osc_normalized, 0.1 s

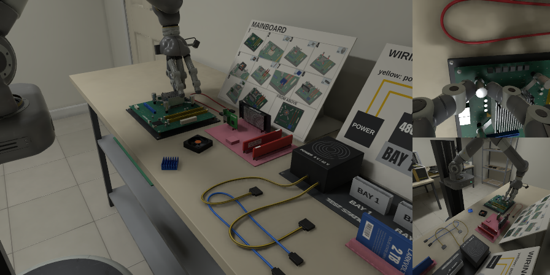R 599 226 59, -1 -17 -99, -5 -98 17, 11, tips 0 -19 175, 30 97 175, 0 16 178, -30 99 175. Camera 143 -760 434, 44 76 -47, 86 -51 -2

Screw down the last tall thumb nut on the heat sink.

[-0.002, 0.001, 0.003, 0.000, 0.001, -0.017, 1.00, 0.000, -0.021, 0.006, 0.000, 0.019, -0.007, 0.000, 0.022, 0.009, 0.000, 0.000, 0.000]
